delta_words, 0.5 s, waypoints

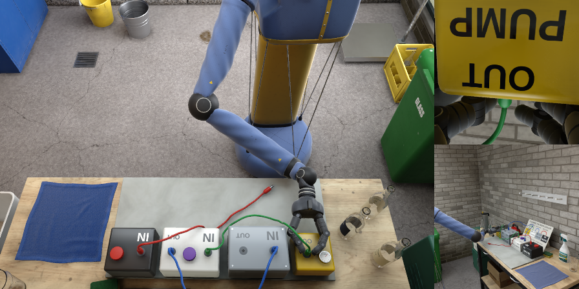R 284 1153 310, -10 3 -99, 99 -1 -10, 22, tips 0 -23 177, 15 21 178, -15 21 178. Base. Camera 1283, -2 85 53, 100 2 0

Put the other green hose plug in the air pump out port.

R left 3 up 9 near 1 tipaway 31 ccw 3 tipleft 5 open 1t500499500i500500500m500500500 B500500500
